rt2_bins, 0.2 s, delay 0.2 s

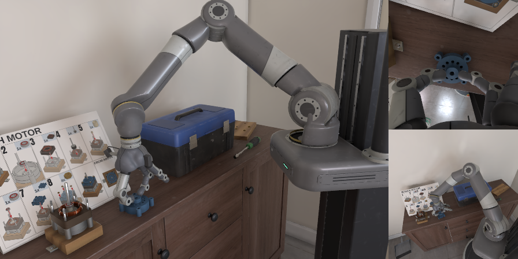R 597 -21 35, 0 0 -100, -54 -84 0, 25, tips 0 -27 158, 30 124 157, 0 21 160, -30 125 157. Base. Camera 473 915 555, -7 -95 -31, -100 8 -3

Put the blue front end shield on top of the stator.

0 128 128 134 128 128 128 241 128 129 127 128 124 131 128 128 128 128 127 129 128 128 128
